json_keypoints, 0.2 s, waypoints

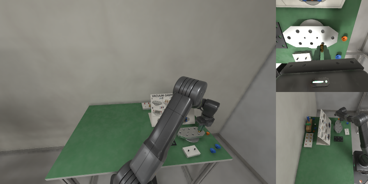R 366 -534 950, 0 0 -100, 11 -99 0, 10. Base. Camera -78 -11 1553, 87 -7 -49, -8 -100 0
{"arm": {"points": [365.7, -534.6, 1069.7, 363.9, -519.3, 949.8, 367.3, -549.6, 949.7]}, "base": [0.0, 0.0, 0.000]}

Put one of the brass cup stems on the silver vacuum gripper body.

{"arm": {"points": [365.0, -537.9, 1066.1, 363.7, -528.1, 946.1, 365.9, -548.5, 946.1]}, "base": [0.1, 0.1, 0.000]}
